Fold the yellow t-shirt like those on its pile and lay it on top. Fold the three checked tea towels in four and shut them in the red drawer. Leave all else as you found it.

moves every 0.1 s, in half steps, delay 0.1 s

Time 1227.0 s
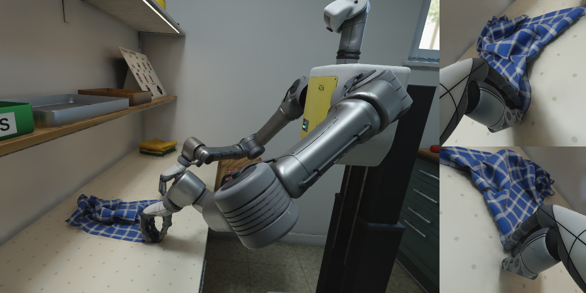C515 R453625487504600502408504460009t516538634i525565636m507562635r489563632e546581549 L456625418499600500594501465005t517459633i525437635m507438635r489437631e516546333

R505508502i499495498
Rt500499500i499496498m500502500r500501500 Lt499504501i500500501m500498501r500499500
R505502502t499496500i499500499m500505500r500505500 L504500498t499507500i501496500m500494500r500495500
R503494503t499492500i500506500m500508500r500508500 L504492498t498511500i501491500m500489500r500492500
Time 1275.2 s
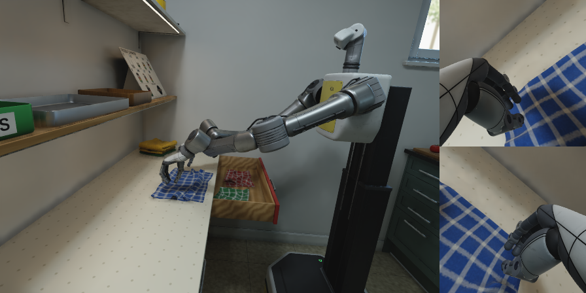C515 R458613558497600500400497501014t516535634i525566635m507565636r489565632e565572596 L451613503497600500599503488015t516465634i525433635m506434636r489435632e542540442

R487524495500508500500t500501500i500499500m500499500 L486524504500496500500t500500501i500501500m500501500
R493526499i500499500m499500500 L495524502t500501500i500499500m500501500
R498526501501502502500t500504499i500497500m500499500 L499526503t500497499i500502500m500501500
R501524502t501509497i499494498m500497499 L500524500t500499500i500501500
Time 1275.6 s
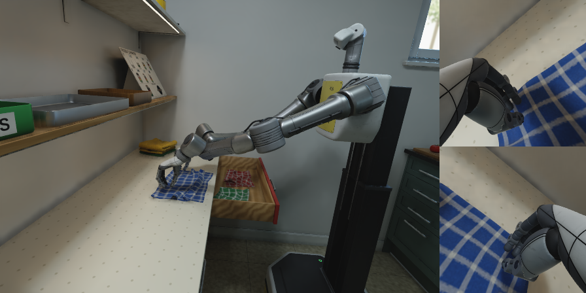C515 R454619557498600500400498505011t516537634i525564635m506564635r489565632e563570591 L447619504498600500600502491012t516464634i525435635m506436635r489435632e542543449

R502520499t500499500i500501500m501500500 L502518499t500498500i499500500
R502512499t499497502i500502501 L502512499t500495499i500501499m500502499
R503504501t499495502m500502501 L503506501t500500501i500501500m500499500
Lt500502501
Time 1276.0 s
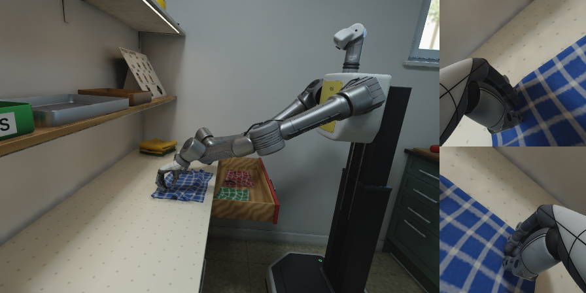C515 R454624557498600500400498506008t517539634i524563635m507563635r489565632e563570589 L446624504498600500600502491008t517461634i524436635m506437635r489435632e543546451

Lm500499501
Lt500501500
hold
R502500499 L504500498
R502502499
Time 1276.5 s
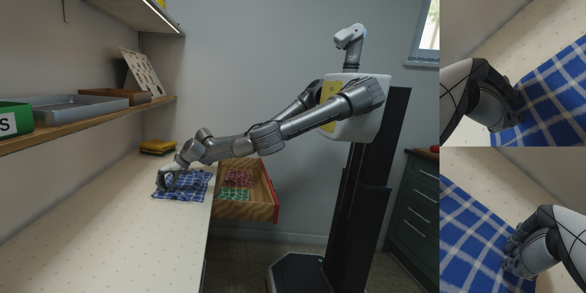C515 R454624558497600500400497506010t516537634i524563636m507564636r489565632e563570589 L447624504498600500600502491010t516463635i525437635m506436636r489435632e543546452

R504504500 L503502501
R504504500 L503502501
R503504501
R503506501 L503500501
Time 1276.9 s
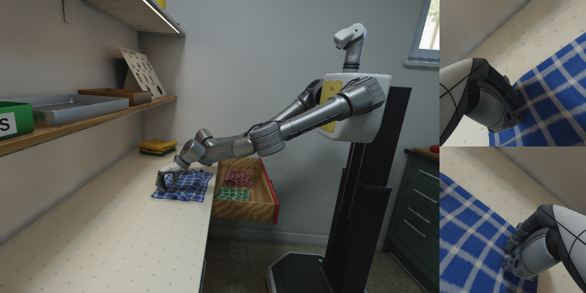C515 R454625557497600500400497506010t516538634i524563636m507564636r489565632e563570589 L447625504498600500600502491010t516463635i525437635m506436636r489435632e543547452

R501506502 L500502500
R496506502 L496504500
R492504501 L487504501
R486504504i501501500 L483504501
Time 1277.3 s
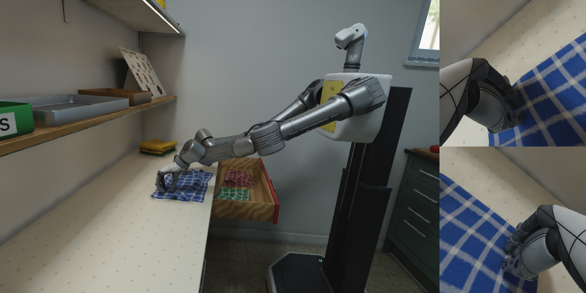C515 R453625557498600500400498506011t516536634i524563636m507564636r489565632e562569588 L446625504498600500600502491011t516464635i525437635m506436636r489435632e543547454

R485504505 L481504502
R485504505t501503500 L480504500t501496499
R485504505t501505499 L481502502t501495499
R482504504 L481502502t501494498
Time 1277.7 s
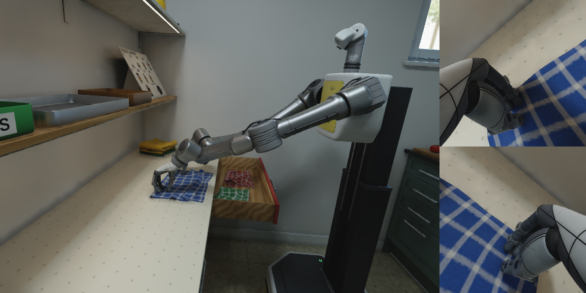C515 R450625558498600500400498506014t516534635i525564636m507564636r489565632e560567586 L442625504498600500600502491013t516466635i525437635m506436636r489435632e542546460

R485504505t501506499 L481502502t501494499
R486502504t501506499 L481500502t501495499
R486502504t501506499 L481500502t501495499
R486502502 L487502501
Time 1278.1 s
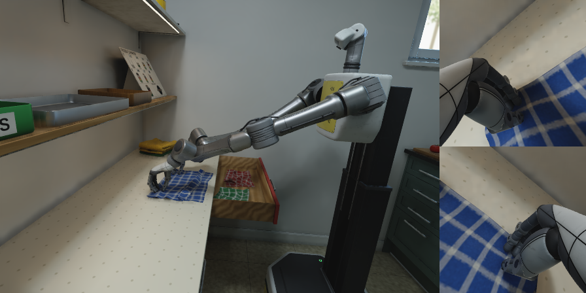C515 R446625558498600500400498506011t516536635i525564636m507564636r489565632e557563583 L437625505499600501600502490009t516462634i525437635m506437635r489435632e541545469

R491502504 L496500502
Rt501504499 Lm500499500
Rt501503499 Lm500498500
hold
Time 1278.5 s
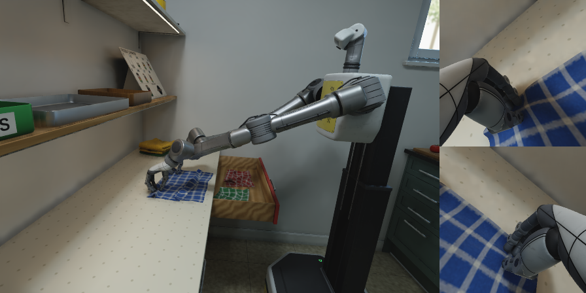C515 R444625558498600500400498506009t517539634i525564636m507564636r489565632e555560581 L435625505498600501600502490009t517462634i525437635m506437635r489435632e542545482

Lm500499500
R503498501t500502499 L510500498
R503490501i499500500 L513496499499500498500t500498499
R503478501t500500499 L510480498500500500500e495504450
R502466499t500498501 L507462497t500499500e494500439
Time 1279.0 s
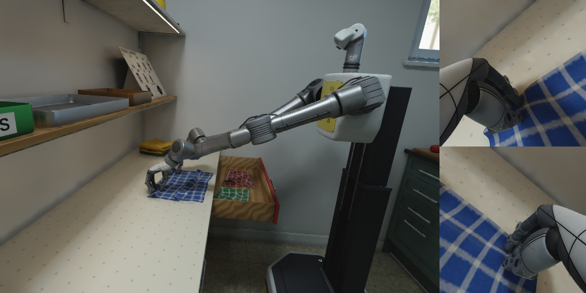C515 R444625559498600500400498506007t517541633i525564636m507564636r489565632e555560581 L435625505499600500600501491008t517461634i525437635m506436635r489435632e542545481

R506462499t499497501 L508454494t500501501e492492449
R511466499 L515464495t500502501
R516474501 L520472495
R523478503499500498500 L526476495t500502500
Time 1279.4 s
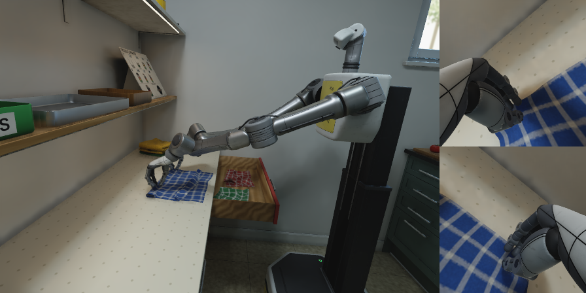C515 R444618558497600500400497506009t517538634i524564636m507564636r489565632e556561585 L435618504498600500600502491008t517461634i525437635m506436635r489435632e540544466

R530480504 L533478491500500500500
R540482501 L544482485
R547482503 L552484483
R554486504e526526539 L559486480
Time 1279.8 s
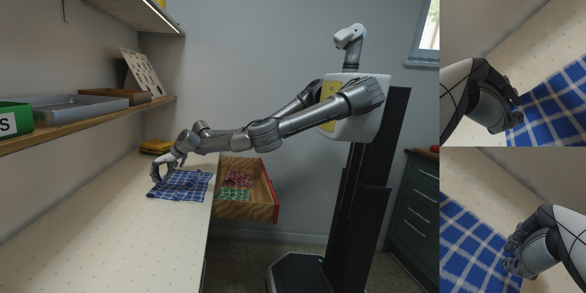C515 R450614559498600500400498506010t516538634i524564636m507564636r489565632e560567590 L442614502497600499600503491010t516463634i525437635m506436635r489435632e542544452

R561490503e529526540 L563490480
R562494505 L563494480
R557496505 L557496481e518500452
R546498503 L545498484
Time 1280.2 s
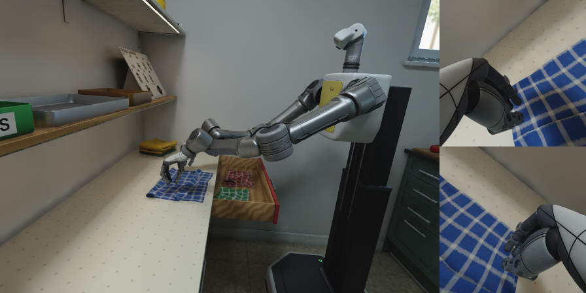C515 R463612560497600500400497506010t516538634i524564636m507564636r489565632e568574599 L454611498497600500600503491010t516463634i525437635m506436635r489435632e547546436

R532500503 L534500489
R516500501 L520502495
hold
R503498501
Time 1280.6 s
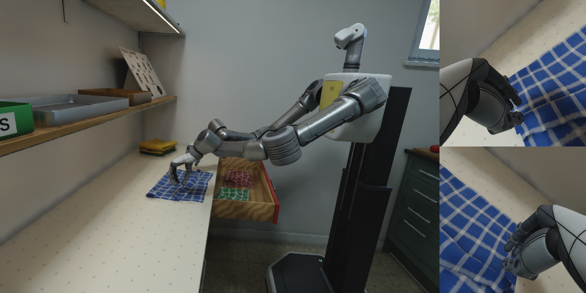C515 R470611560498600500400498506010t516538634i524564636m507564636r489565632e573578602 L462611495497600500600503491010t516463634i525437635m506436635r489435632e550546430

R503498501
hold
R508500499500500496500 L507498501500500496500
R518502496500500491500 L512502503498502490500
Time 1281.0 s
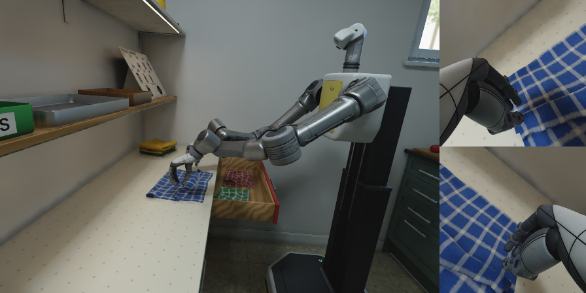C515 R470612560498600500400498506010t516538634i524564636m507564636r489565632e573578602 L462611496498600500600502491010t516463634i525437635m506436635r489435632e550546430

R524506494500498485500 L518506505498504486500
R527510492500498480500 L520508506498506481500
R525512493499498478500 L520514506497508479500
R524518494499498478500 L518518505496508477500
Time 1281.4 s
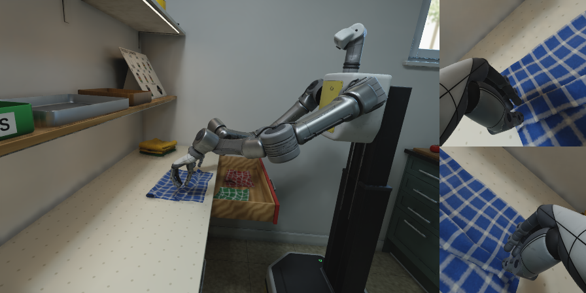C515 R474613559508600500400508505010t516538634i524564636m507564636r489565632e572577600 L465613496508600499599492488010t516463634i525437635m506436635r489435632e548544431

R518522496499500478500 L512520503497506479500
R513522499499500483500 L508520503499504483500
R509522500499498489500 L505522502499502489500
R507522501 L504520500498502495500
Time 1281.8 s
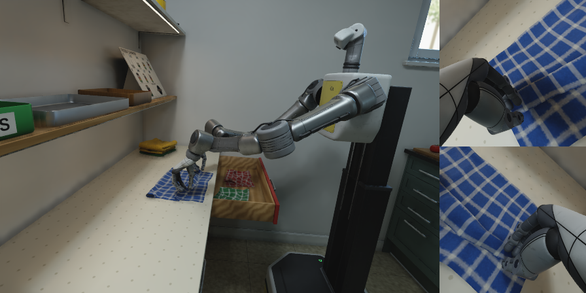C515 R478618558523597499403523504010t516538634i524564636m507564636r489565632e570576598 L468618497523597496596477484010t516463634i525437635m506436635r489435632e546543435

R504518500501500497500 L504518500
R504512500 L504512500500500500500
R503506501 L503506501
hold
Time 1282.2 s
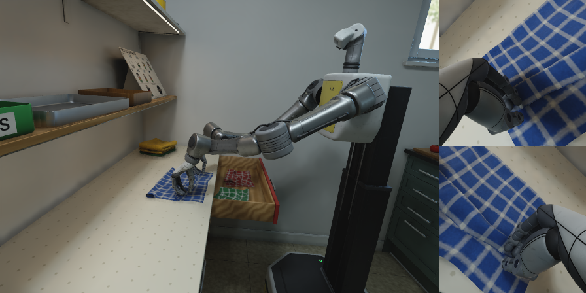C515 R479622558526596500404526504010t516538634i524564636m507564636r489565632e570576597 L469622497526596495595474483010t516463634i525437635m506436635r489435632e546544438

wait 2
R502498499
R502500499 L502500499
R502502499 L502502499
R503502501 L504504500
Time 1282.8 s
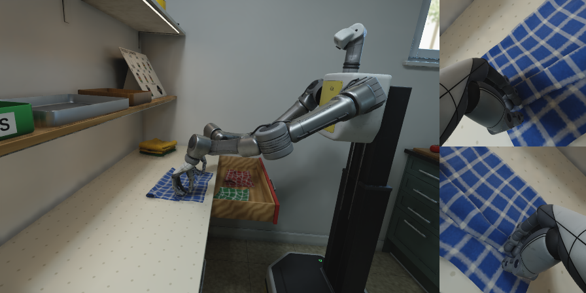C515 R479623558526597500404526504010t516538634i524564636m507564636r489565632e570576597 L469623497526597496595474483010t516463634i525437635m506436635r489435632e546544438

R503502501 L504502500
R503502501 L503502501
R503504501 L503502501
L503502501
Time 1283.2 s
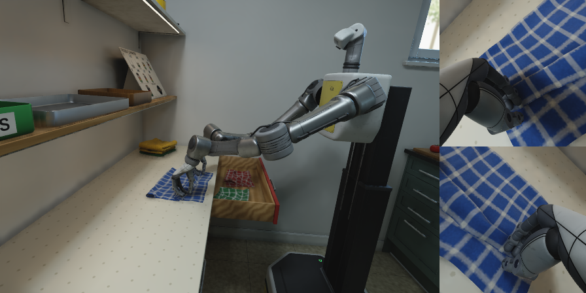C515 R479624558526597500404526504010t516538634i524564636m507564636r489565632e570576597 L469624497526597496595474483010t516463634i525437635m506436635r489435632e546545438

R505504502i501500500 L504502500
R510504502 L511502499
R516502501 L517502499
R523502503 L522502499m500501500
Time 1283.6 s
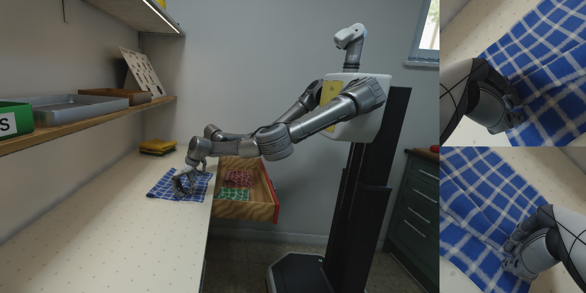C515 R480624558526597500403526504009t516538634i525563635m507564636r489565632e571577597 L469625497526597496595474483010t516463634i525437635m506436635r489435632e546546438

R528502503 L526502499i501499500
R528502503499500498500 L528502498i501499501
R527502501 L529502500
R526502504 L528502498i500499501
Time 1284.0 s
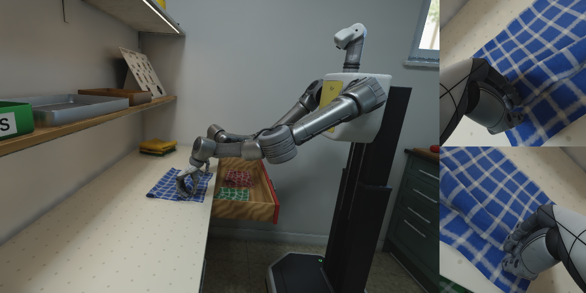C515 R484624558526597499403526504010t516538634i525564635m507564636r489565632e574580599 L474625497525597496595474483010t516463634i525437635m506437635r489435632e548547434

R526502504i499500500 L528504498
R526502504 L528504498
R526502504 L530502499
R526502504 L530504497
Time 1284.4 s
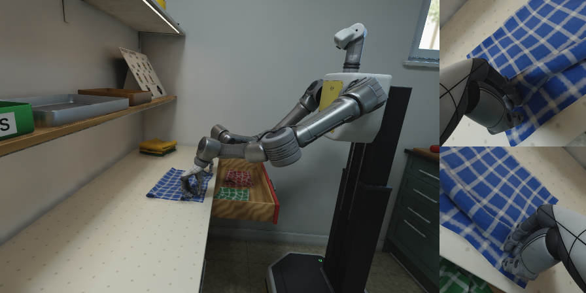C515 R489624559526597499403526504010t516538634i525564635m507564636r489565632e578582600 L479624497525597496595475483010t516463634i525436636m506437635r489435632e550548431

R526504504 L526504499
R521504502 L522502499
R512504503 L515504500
R508504503
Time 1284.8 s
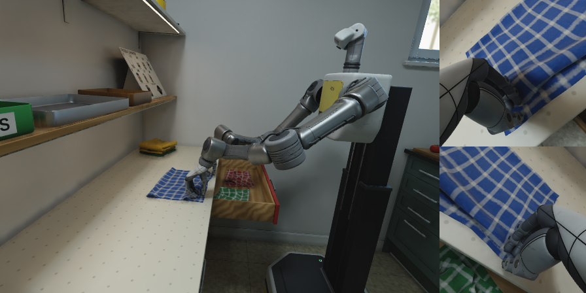C515 R493624559526597499403526504010t516538634i524564635m507564636r489565632e581584602 L484624496525597496595475483010t516463634i525436636m506437635r489435632e552548428

Ri501500500
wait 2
R504502500
hold
Rm500500499 Li500499499
R504498500t500497500i500503500m500503499r500502500 L504498500t500503500i499496499m500497500r500498500
R504486500t499494500i500508501m500507500r500506500 L504486500t499506500i499492499m500493500r500494500
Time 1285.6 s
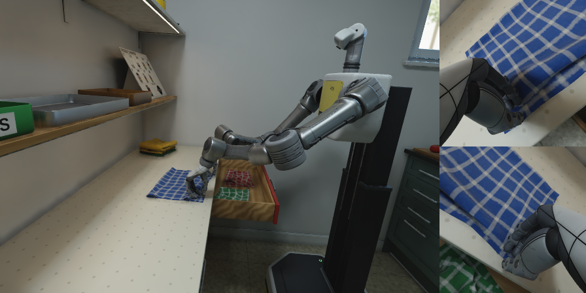C515 R494624559526597499404526504009t516538634i525563635m507564635r489565632e581584602 L484625496525597496595474483010t516463634i525436635m506437635r489435632e552548427

R503472501t498491500i499512501m500509501r500509500 L502470499t499509500i499488500m500490500r500491500
R503460501501498502500t498489500i499512500m500510501r500510500 L503458501t498510500i500489500m500490500r500490500
R502456499500494504500t498491500m500509500r500509500 L506458504500498504500i501494501
R497460497499490507500t499494500 L510462508501496511500i501499501
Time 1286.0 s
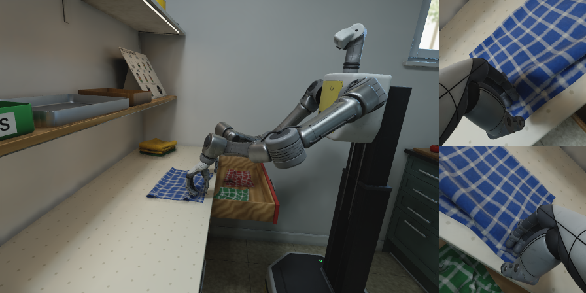C515 R494619559526597499403526503029t515529634i524575636m507573636r489574632e581584602 L484620496526597496595474483030t515472634i524425635m506427635r488426632e552546426

R489466496499486512500 L517468514501496513500
R480472494497484512500i501500500 L527474521502496514500
R473474493497482512500 L536478530502496514500
R465476490499482512500 L544480539502496514500
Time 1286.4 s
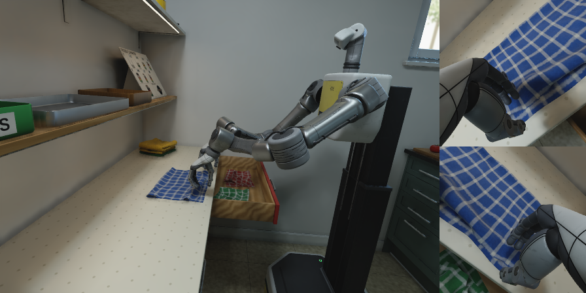C515 R491612558518598500402518494039t514523634i524579635m507579635r489579632e579582604 L487613499516599497598483486035t514475634i525423636m506424635r488423632e554546423

R458480486500484513500 L552482547500496515500e505522511
R450484483498484514500 L562488553500496515500e505526520
R447488485497484512500 L566490558502496514500e504532529
R447488485497484512500 L564492559501496513500
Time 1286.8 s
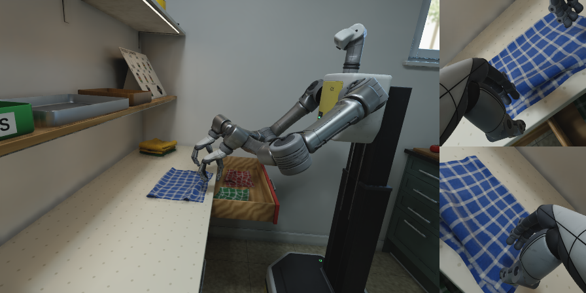C515 R481608555509600502402510481040t514523634i525578635m507579635r489579632e574578604 L498609508505600499599495489035t514475634i525424636m506424635r488423632e556551424

R453494484497488512500 L559498552501496511500
R464496488498492510500 L546498543501498506500
R474498492499494507500 L533500529500498504500
R489498496 L517500514
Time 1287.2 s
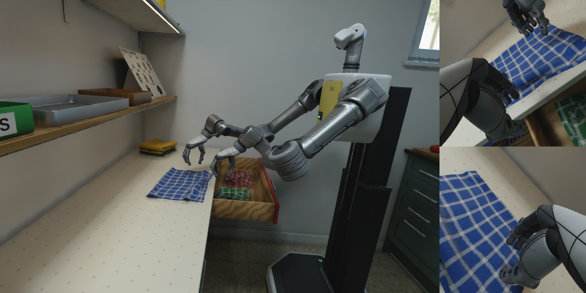C515 R470607552502600501404502471040t514523634i525578635m507579635r489579632e568574602 L509608520496600500600504492035t514475634i525424636m506424635r488423632e557559431

R499498498
hold
hold
hold
hold
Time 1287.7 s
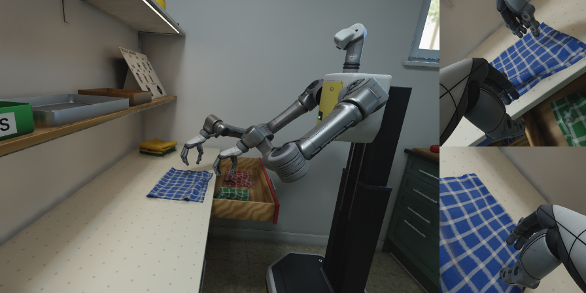C515 R469607551500600500405501470040t514523634i525578635m507579635r489579632e568573602 L511608521495600500600504493035t514475634i525424636m506424635r488423632e558560432

B502504499
B507514496
B514527492
B519538488
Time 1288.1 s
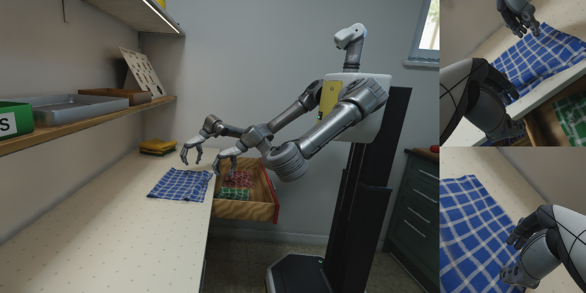C515 R467607550500600500404500471040t514523634i525578635m507579635r489579632e567573600 L509608520495600499600505492035t514475634i525424636m506424635r488423632e556560430

B524546486
R500498496 B527552485
B528554484
B527552484
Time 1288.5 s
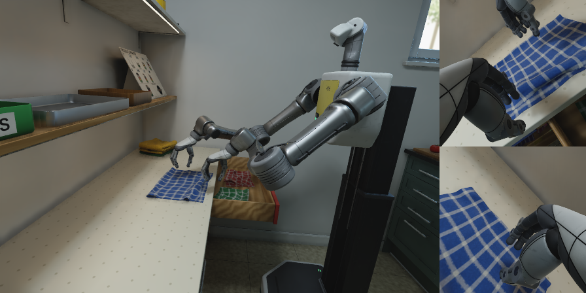C515 R456607537500600500403500475040t514523634i525578635m507579635r489579632e559573584 L497608504496600500599504487035t514475634i525424636m506424635r488423632e541560416

B524548485
B520540487
B515530491
B509518495
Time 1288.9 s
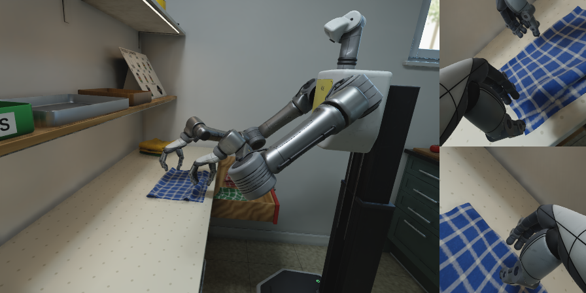C515 R446607526501600501402501479040t514523634i525578635m507579635r489579632e550573569 L485608492496600500598504483035t514475634i525424636m506424635r488423632e525560401

hold
hold
hold
hold
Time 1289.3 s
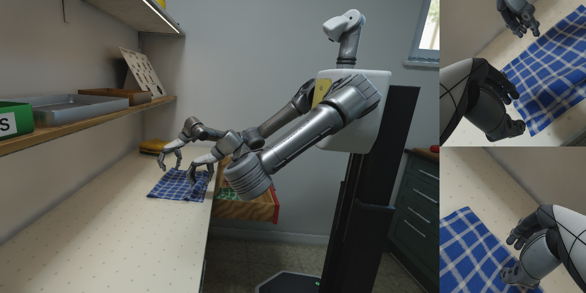C515 R445607525500600500402500480040t514523634i525578635m507579635r489579632e549573565 L484608491495600500598504483035t514475634i525424636m506424635r488423632e521560398

hold
hold
hold
hold
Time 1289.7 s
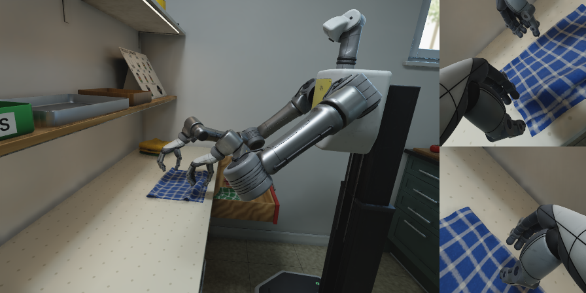C515 R444607525501600500402501480040t514523634i525578635m507579635r489579632e548573565 L483608490496600500598504483035t514475634i525424636m506424635r488423632e521560398

hold
hold
L496504502
L491510504
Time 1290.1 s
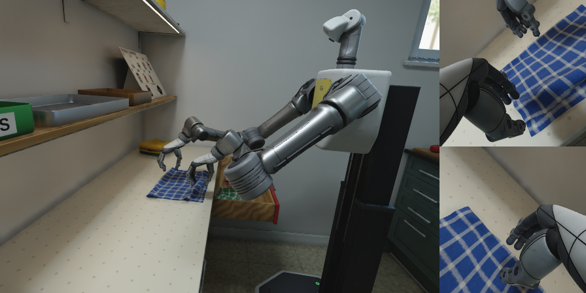C515 R445607525500600500402500480040t514523634i525578635m507579635r489579632e548573565 L484608491495600500598504483035t514475634i525424636m506424635r488423632e521560398

L488518508500498500500
L486524508
L486528508502496499500
L488530508
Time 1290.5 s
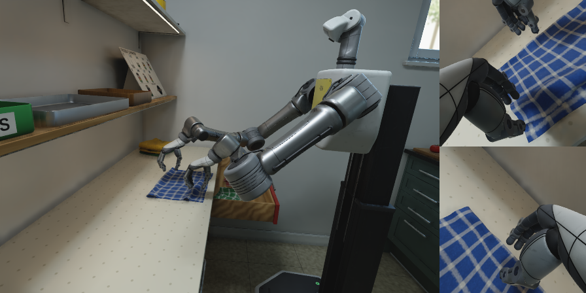C515 R445607525500600500402500480040t514523634i525578635m507579635r489579632e548573565 L480613492496600500599504484035t514475634i525424636m506424635r488423632e522561400

L493532503500498500500
L498534501
L502532499e506508504
L504526498e503506503
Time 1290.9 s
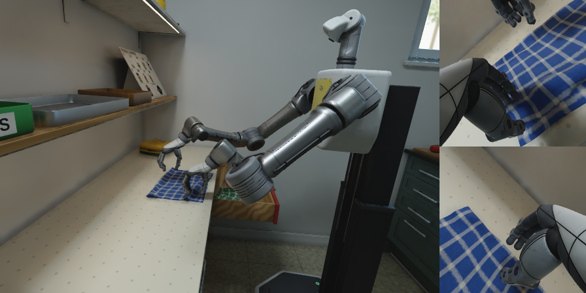C515 R445607525500600500402500480040t514523634i525578635m507579635r489579632e548573565 L479620493497600500599503485035t514475634i525424636m506424635r488423632e523565402

L502520499e503506503
L502514499
L502506499
hold
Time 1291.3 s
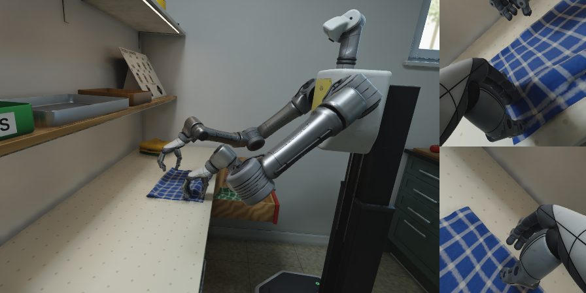C515 R445607525500600500402500480040t514523634i525578635m507579635r489579632e548573565 L479625493496600500599504485035t514475634i525424636m506424635r488423632e524566402

hold
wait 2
L503502501
L501506502
L500506500
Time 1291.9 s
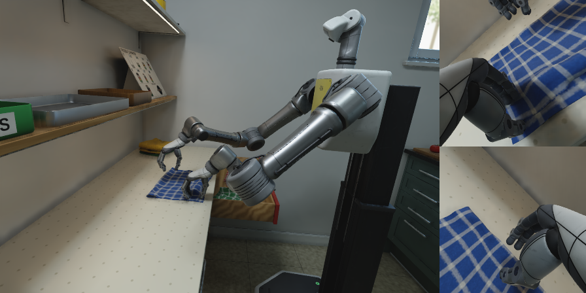C515 R445607525500600500402500480040t514523634i525578635m507579635r489579632e548573565 L479625493496600500599504485035t514475634i525424636m506424635r488423632e525566402

L502506499
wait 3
Lt500499500
hold
hold
L500504500501498502500t501496501i500504500m500503501r500504500
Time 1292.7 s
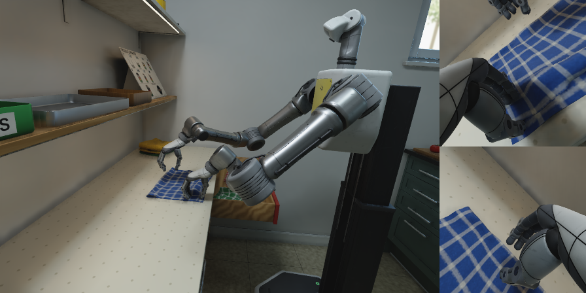C515 R445607525500600500402500480040t514523634i525578635m507579635r489579632e548573565 L479625493497600500599503485036t514476634i525424636m506424635r488423632e525566402

L498506501502498504500t501493501i500508500m500506501r500508500
L498506501502498505500t502489500i500510500m500509500r500510500
L496506500501500506500t502485500i500508500m500511500r500508500
L494506501501500506500t502489499i500506500m500506500r500506500
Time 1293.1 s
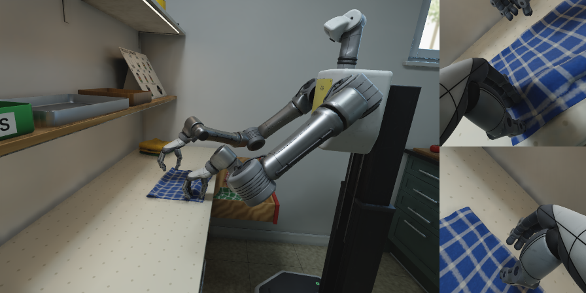C515 R445607525500600500402500480040t514523634i525578635m507579635r489579632e548573565 L478625493495600501599505486028t514476636i525432636m506431636r489432632e525567402

L492506501501500506500t501493499i500505500m500505500r500505500
L492506501501500506500t502484497i499506499m500503499r500507500
L493506499501498508500t503478494i499508497m500504498r500506500
L493504499t503473492i499509496m500505497
